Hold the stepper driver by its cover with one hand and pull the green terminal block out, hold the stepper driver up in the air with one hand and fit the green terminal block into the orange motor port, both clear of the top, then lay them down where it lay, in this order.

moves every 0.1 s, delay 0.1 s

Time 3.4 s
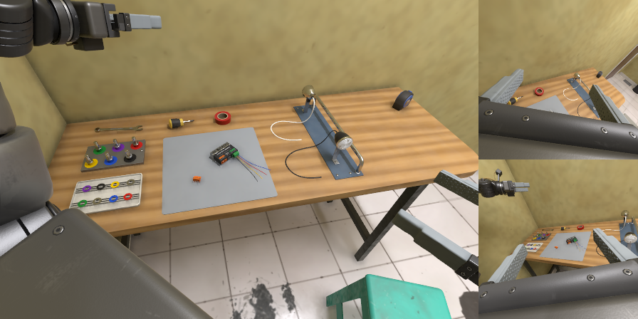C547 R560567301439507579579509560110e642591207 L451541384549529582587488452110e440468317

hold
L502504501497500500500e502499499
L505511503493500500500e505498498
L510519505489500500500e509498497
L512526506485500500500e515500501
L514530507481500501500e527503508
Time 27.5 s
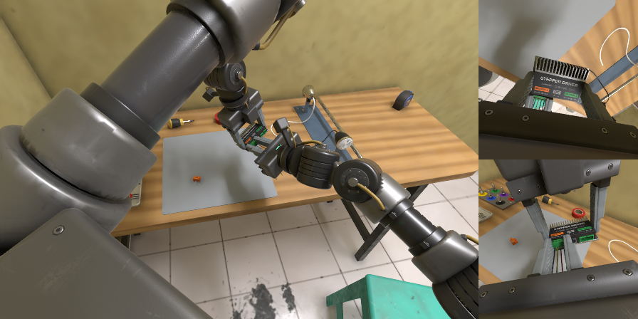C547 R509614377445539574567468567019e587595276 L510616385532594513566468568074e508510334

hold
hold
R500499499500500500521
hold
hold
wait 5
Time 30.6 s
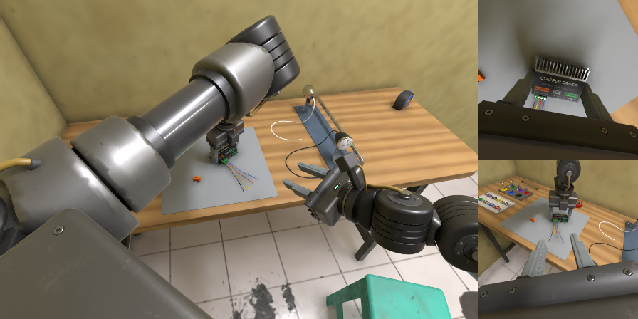C547 R530604340445539574567468567040e618597254 L489649400494599508572499569074e508543345

hold
hold
L500501500500500500524
hold
hold
hold
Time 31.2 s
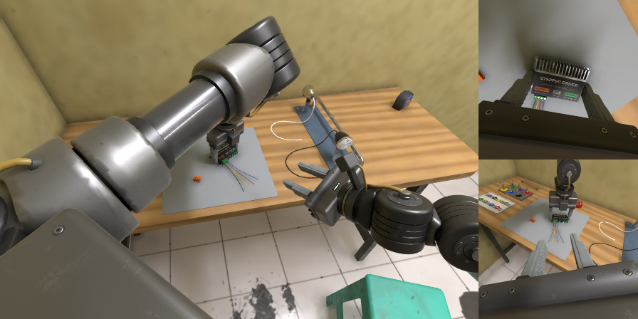C547 R530603340445539574567468567040e618597255 L489649400493599508572499569085e508543345

hold
L500496499
L501492499
L501484499
L502477498
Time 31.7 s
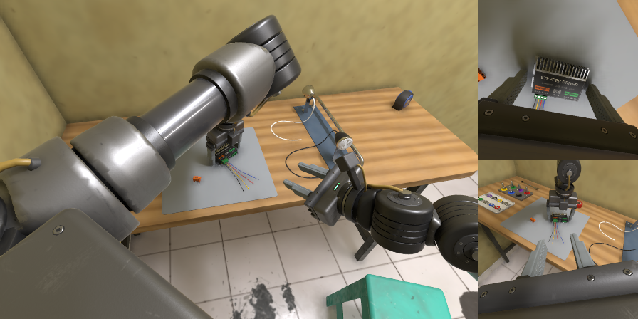C547 R530603340445539574567468567040e618597254 L489648400493599508572499569098e509542345

L502469497
L503463496
L503462497
L502465498
L502473498
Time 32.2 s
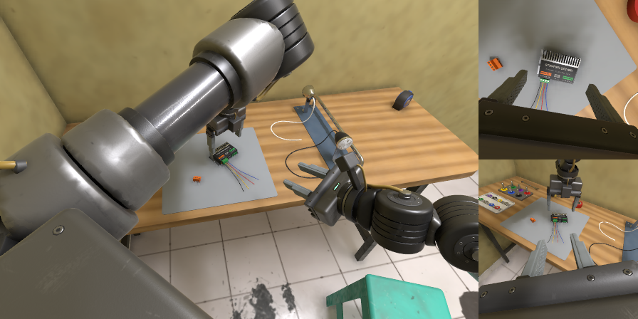C547 R530603340445539574567468567040e618597255 L490633399493599508572499569098e511531341

L501481498
L500489499
hold
L500499500
hold
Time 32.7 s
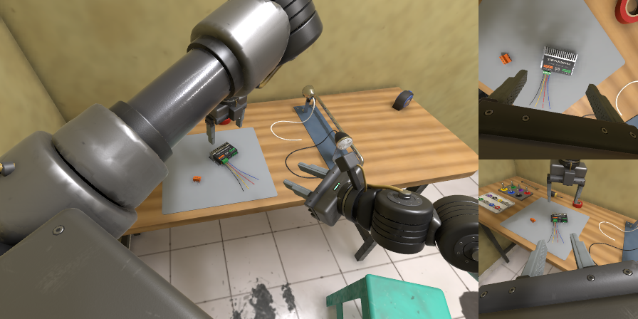C547 R530603340445539574567468567040e618597255 L490624398493599508572499569098e511525339

hold
hold
hold
hold
hold
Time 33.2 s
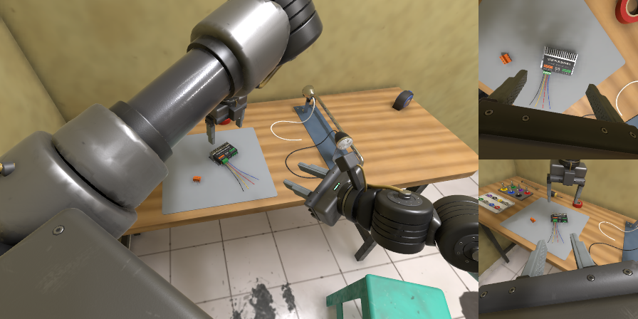C547 R530603340445539574567468567040e618597255 L490624398493599508572499569098e511525339

hold
hold
hold
hold
hold
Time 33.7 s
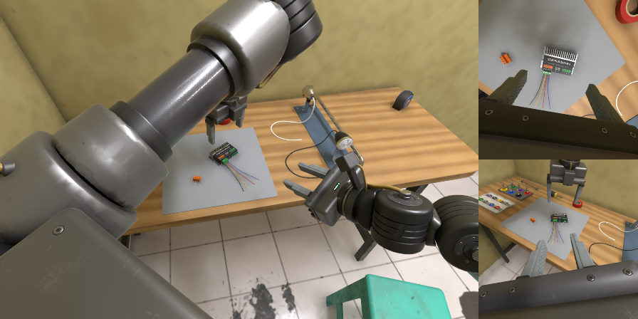C547 R530603340445539574567468567040e618597255 L490624398493599508572499569098e511525339

done
